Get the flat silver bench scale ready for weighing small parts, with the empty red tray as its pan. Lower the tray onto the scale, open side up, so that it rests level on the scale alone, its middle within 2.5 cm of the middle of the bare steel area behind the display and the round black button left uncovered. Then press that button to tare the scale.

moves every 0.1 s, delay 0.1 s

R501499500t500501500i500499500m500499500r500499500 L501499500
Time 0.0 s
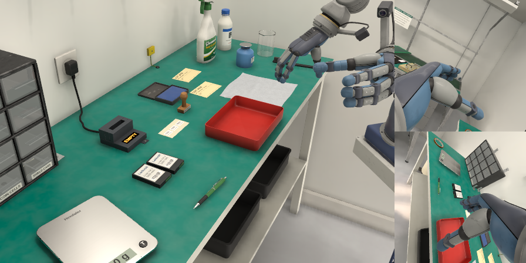C533 R565606481500600500404500473081t513490603i518589604m503590605r489590602e655513481 L549560382401508487489519598080t513510603i518411604m503411605r489410602e649508398

R500502506500498502500t500512501i500488501m500488500r500488500
R499506515501494504500t500512501i500486501
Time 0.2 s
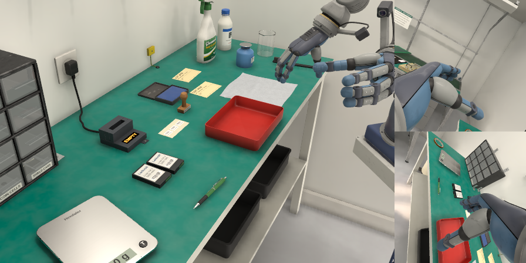C533 R565606481500600500404500473081t513491604i518587605m503589605r489589602e655512481 L549560382401508487489519598080t513510603i518411604m503411605r489410602e649508398

R498510523502490506500t500514500i500487500m500488500r500489500
R497514531502488507500t500512500i500489500m500488500r500489500
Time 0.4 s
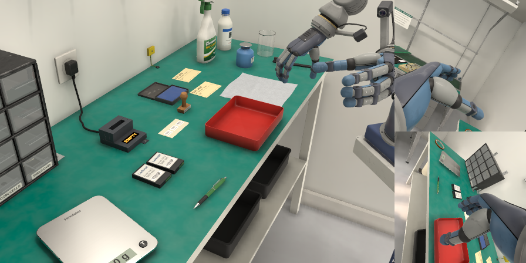C533 R565608486496600501406497467064t513501605i518576605m503579605r489579602e655514486 L549560382401508487489519598080t513510603i518411604m503411605r489410602e649508398

R496517537502486508500t500513500i500488500m500488500r500488500
R496519541502484510500t500506500i500493500m500488500r500488500
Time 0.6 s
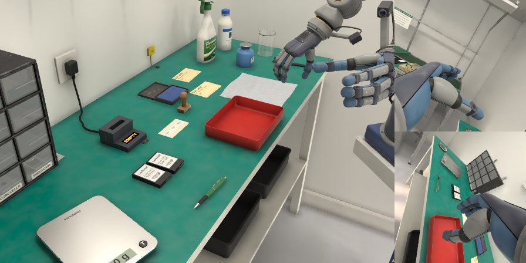C533 R563611493490600501410492458050t513508604i518569605m503571605r490572602e656518497 L549560382401508487489519598080t513510603i518411604m503411605r489410602e649508398

R496521543503483511500t500504500i500495500m500495500r500495500
R495522544503483510500t500503500i500497500m500496500r500496500
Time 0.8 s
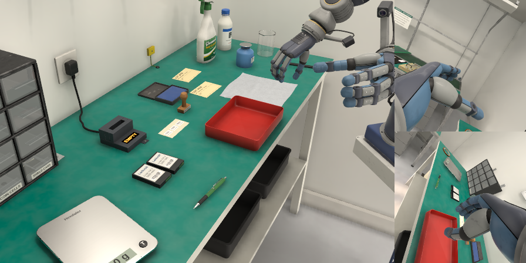C533 R562616502482598501417485447039t513513604i518564605m503564605r490565602e657526511 L549560382401508487489519598080t513510603i518411604m503411605r489410602e649508398

R495521544503483510500t500503500
R495521544503483510500t500501500m500499500
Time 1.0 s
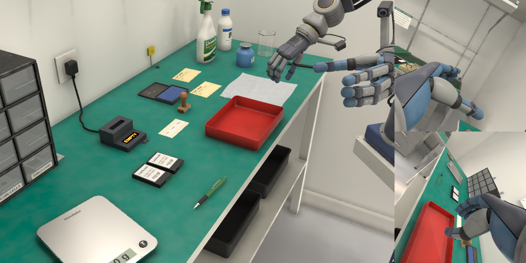C533 R560621512475597500426481436036t513514604i518562605m503563605r490564602e659537523 L549560382401508487489519598080t513510603i518411604m503411605r489410602e649508398

R495521544503483510500t501510498i500493499m500496499e502551535
R495521544503483510500t500502500i500498500m500499500e498551530
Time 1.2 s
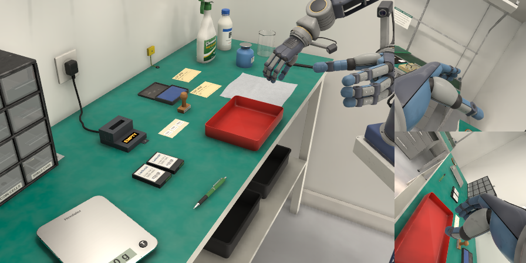C533 R559626521467594498437477426034t513516604i518561605m503562605r490563602e661549532 L549560382401508487489519598080t513510603i518411604m503411605r489410602e649508398

R495522544502483511500i500501500e495550526
R495524541502483510500
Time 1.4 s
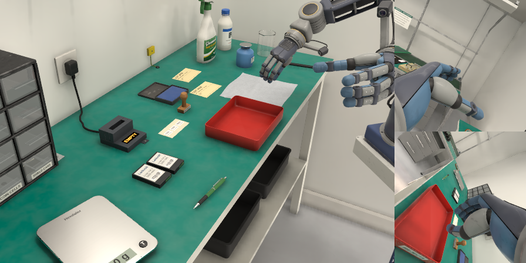C533 R557630531460592495449473418028t513519604i518559605m503560605r490562602e660560539 L549560382401508487489519598080t513510603i518411604m503411605r489410602e649508398

R494528533503485509500i500502500m500501500e482539518
R493530519502490506500e479524512
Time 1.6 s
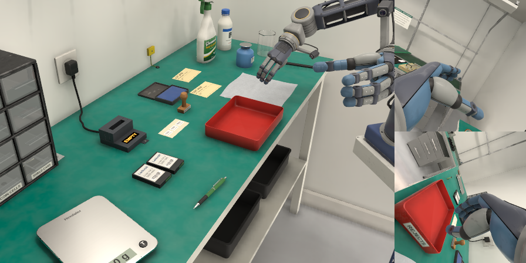C533 R556636539454588491462471412031t513518604i518561605m503561605r490562602e658571544 L549560382401508487489519598080t513510603i518411604m503411605r489410602e649508398

R494527507501494504500e481512507
R497520501501497502500e488508504
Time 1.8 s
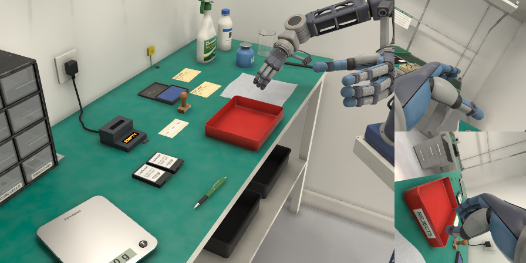C533 R554643543451587489469471410031t513518604i518561605m503561605r490562602e653577547 L549560382401508487489519598080t513510603i518411604m503411605r489410602e649508398

R499512500
R499505500
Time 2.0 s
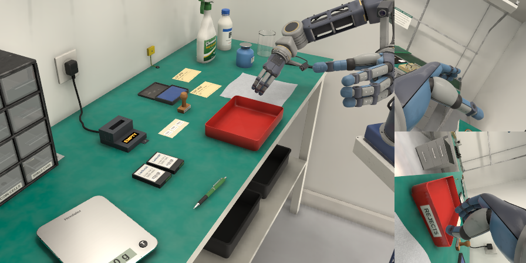C533 R553647543450586488471471409031t513518604i518561605m503562605r490562602e650579548 L549560382401508487489519598080t513510603i518411604m503411605r489410602e649508398

R500501499500500500500
R501499499
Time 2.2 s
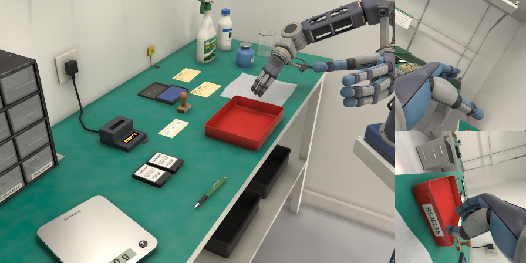C533 R553648543450586488471471409031t513518604i518561605m503562605r490562602e650580549 L549560382401508487489519598080t513510603i518411604m503411605r489410602e649508398

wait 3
R502498500
hold
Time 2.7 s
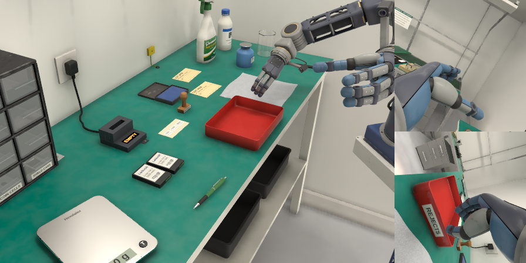C533 R553648543450586488471471409031t513518604i518561605m503562605r490562602e650580549 L549560382401508487489519598080t513510603i518411604m503411605r489410602e649508398

R501498500
hold
